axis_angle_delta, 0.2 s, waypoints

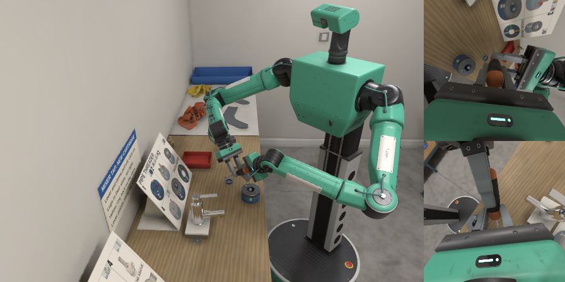R 521 -102 1069, -1 61 -80, 100 0 0, 28. L 518 -74 1092, 0 -76 -65, 1 -65 76, 29. Base. Camera 1274 736 1899, -51 -69 -51, -79 61 -4

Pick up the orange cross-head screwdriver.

right position: 0.0 -0.2 0.3; rotation: -0.90 -0.24 -0.37 0.1; gripper: 4.6
left position: 0.0 0.0 0.1; rotation: -0.43 0.03 -0.90 0.5; gripper: 0.0
base: 0.0 0.0 0.0
